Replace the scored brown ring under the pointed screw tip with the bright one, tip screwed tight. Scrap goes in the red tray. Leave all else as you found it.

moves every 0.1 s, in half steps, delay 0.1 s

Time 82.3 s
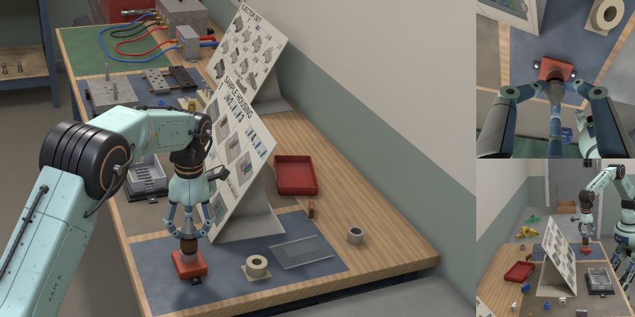C530 R483702516500600500507500400031t500476647i519511647m480512647e450612440

R500500500500492500500
R500498500500452500500m528483482
R498498500500408500500t500523488i473483482
R498498498500388500500
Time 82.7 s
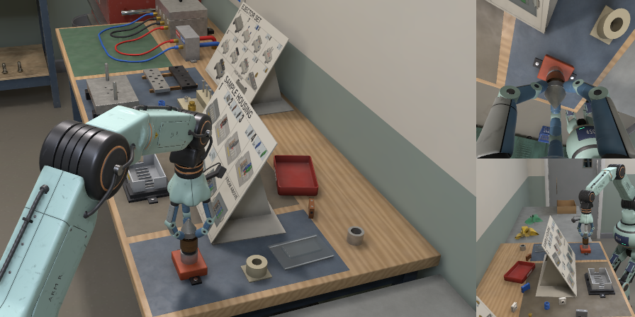C530 R483702516500600500532500405029t500477646i518512646m480512646e450612440

R500498498500386500500
R500498498498382500500
R500498498498382502500
R500498498500384502500
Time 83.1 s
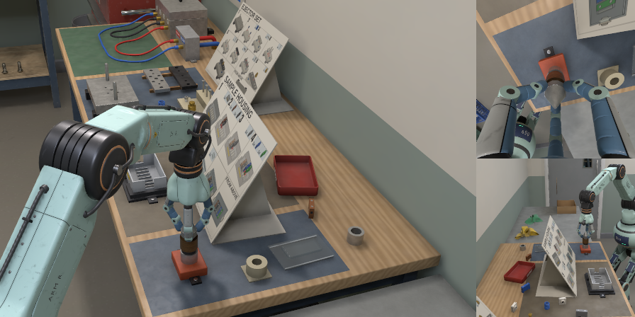C530 R483702516501600499593499463029t500477646i519511646m480512646e450612440

R500498498500384502500
R500498498500382500500
R500498498500386500500
R500498498500386502500
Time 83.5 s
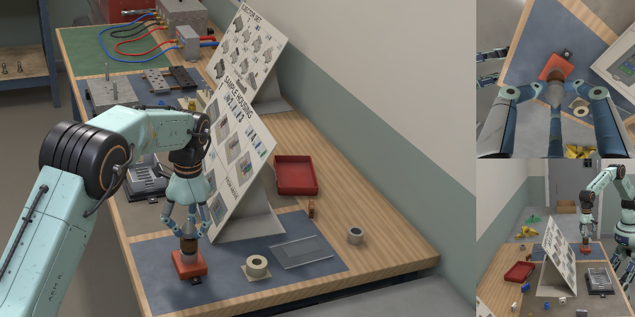C530 R483702516501600500588499547029t500477646i519511646m480512646e450612440

R500498498498382502500
R502498498498382500500
R502498498500386500500
R502498498500384502500
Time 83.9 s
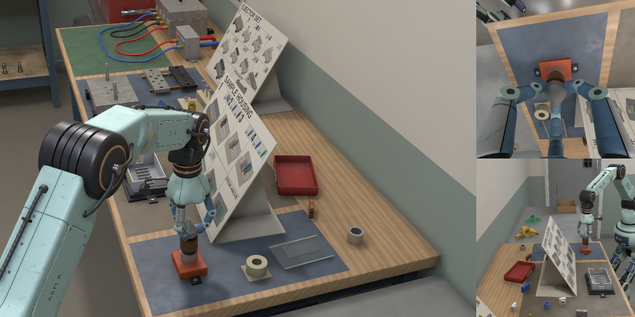C530 R483702516501600500521500598029t500477646i519512646m480512646e450612440

R502498498498384502500
R502498498500384500500
R502498498500386500500
R502498500500384500500
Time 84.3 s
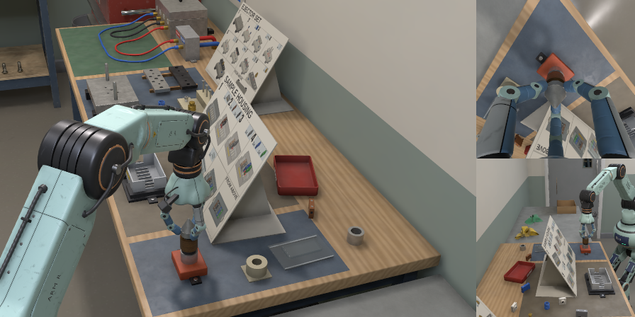C530 R483702516501600500438500579029t500477646i519512646m480512646e450612440

R502498500498384502500
R502498500498384502500
R502498500500384500500i474482482m527483482
R500498500500384500500
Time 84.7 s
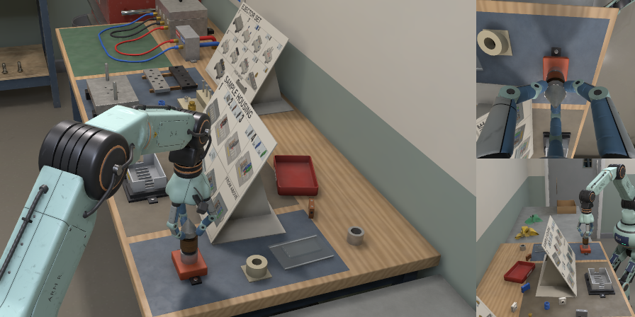C530 R483702516500600500400500504029t500477646i519512646m480512646e450612440

R500498500500390500500
R500498500500432500500
R500498500500474500500
hold
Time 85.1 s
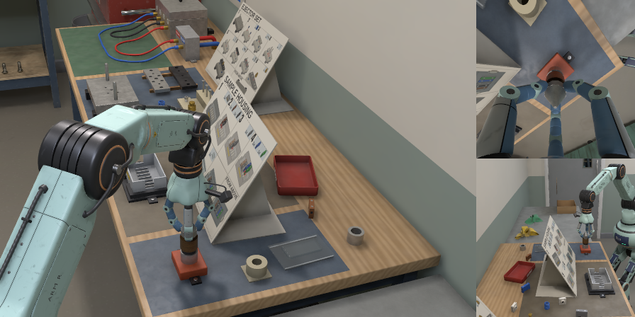C530 R483701515501600500417501444029t500477646i519511646m480512646e450612440

hold
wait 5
R500498500500502500500t500512495i486490493m515491493
R500498500500504500500t500501500i499500500m501500500
R500498500500506500500t500498500i502501500m498501500
